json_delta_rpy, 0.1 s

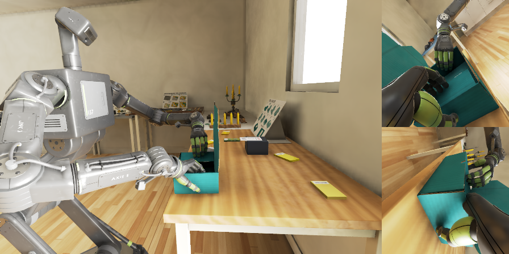R 509 -120 27, 61 18 -77, -13 98 12, 5, tips 19 41 124, 21 61 125, 4 62 125, -12 62 122, -27 64 109. L 487 100 68, 7 -38 -92, -7 92 -38, 52, tips 15 -14 125, 21 -82 126, 4 -80 125, -13 -80 121, -27 -81 109. Base. Camera 571 -756 360, -12 98 -18, 99 11 -4

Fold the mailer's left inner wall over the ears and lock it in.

{"right": {"grip": 0.00}, "left": {"position": {"x": 0.7, "y": -0.6, "z": -2.1}, "rotation": {"roll": 2.2, "pitch": -1.1, "yaw": 0.2}, "middle": {"middle_x": 0.0, "middle_y": 0.9, "middle_z": 0.0}, "ring": {"ring_x": 0.0, "ring_y": 1.6, "ring_z": 0.0}, "little": {"little_x": 0.1, "little_y": 1.0, "little_z": 0.0}}}
